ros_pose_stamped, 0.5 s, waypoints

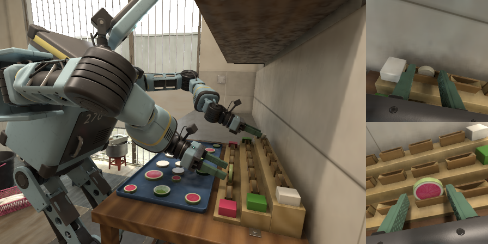R 600 -96 55, 94 0 -34, -1 -100 -1, 62. L 724 205 105, 94 0 -35, 1 -100 0, 38. Base. Camera 619 -645 310, -25 94 -21, 96 27 3
right_pose: {position: {x: 0.5998, y: -0.0963, z: 0.0546}, orientation: {x: -0.820, y: 0.005, z: -0.572, w: 0.002}}
right_gripper: {position: 0.0624}
left_pose: {position: {x: 0.7241, y: 0.2052, z: 0.1052}, orientation: {x: -0.822, y: -0.003, z: -0.569, w: 0.001}}
left_gripper: {position: 0.0382}
base: {forward: 0.0000, left: 0.0000, turn_left: 0.000}

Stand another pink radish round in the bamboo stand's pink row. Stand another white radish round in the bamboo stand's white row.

right_pose: {position: {x: 0.5097, y: -0.0425, z: 0.0768}, orientation: {x: -0.927, y: 0.110, z: -0.358, w: 0.022}}
right_gripper: {position: 0.0694}
left_pose: {position: {x: 0.6403, y: 0.1971, z: 0.1155}, orientation: {x: -0.929, y: -0.106, z: -0.353, w: -0.015}}
left_gripper: {position: 0.0572}
base: {forward: -0.0001, left: 0.0000, turn_left: 0.000}
